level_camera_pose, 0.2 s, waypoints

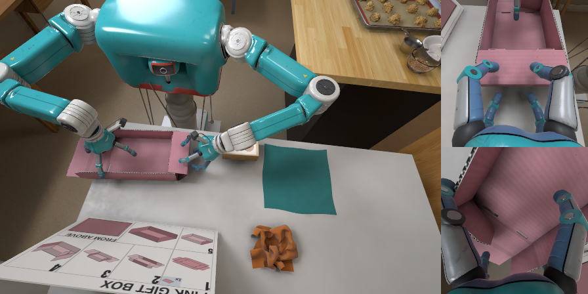R -347 684 326, 1 100 0, -6 0 -100, 126, tips 0 -95 107, 79 0 118, 0 90 112, -79 0 118. L -75 666 315, -77 64 0, -45 -54 71, 70, tips 0 42 123, 41 0 123, 0 -41 123, -42 0 123. Base. Camera 1488, 4 88 47, 100 -5 0
R413671332501600500494500400126t500500500i500500500m500500500r500500500 L481666329423564500455446571070t500500500i500500500m500500500r500500500 B500500500

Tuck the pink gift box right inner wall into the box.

R413672332501600500494500400126t500506505m500495503 L479667329423564500456446571070
